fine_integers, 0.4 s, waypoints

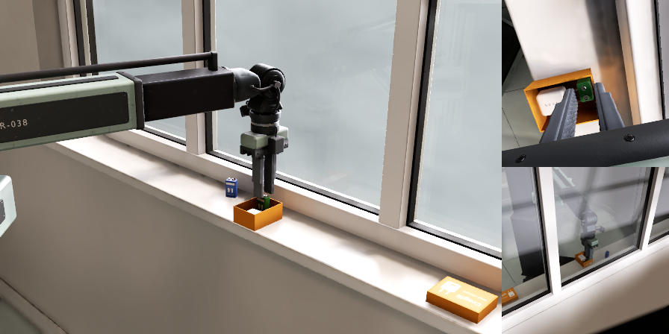R 426 -595 62, 0 0 -100, 71 -70 0, 24. Camera -920 -560 628, 94 0 -35, 0 -100 1
42602,-59495,6237,-28976,-12087,-21,2374

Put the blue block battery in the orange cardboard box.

42599,-59496,7198,-28977,-12087,-24,2374
